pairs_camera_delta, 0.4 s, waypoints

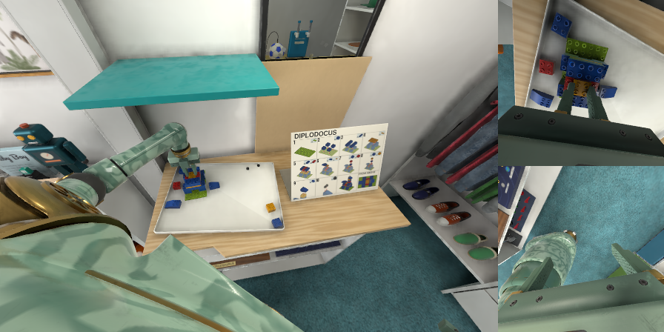R 387 498 426, 0 68 73, 86 38 -35, 110. L -254 29 730, 1 67 74, 98 -17 14, 24. Base. Head 31 47. Camera 647, 0 -68 -73

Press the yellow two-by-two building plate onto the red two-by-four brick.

R: position x=+0 y=-1 z=+0 | L: position x=+0 y=+2 z=+1 rotation rx=-0.2 ry=+0.0 rz=+0.0 grip=-24 | base forward=+0 left=+0 turn_left=+0.0 | head pan=-0.1 tilt=+0.0
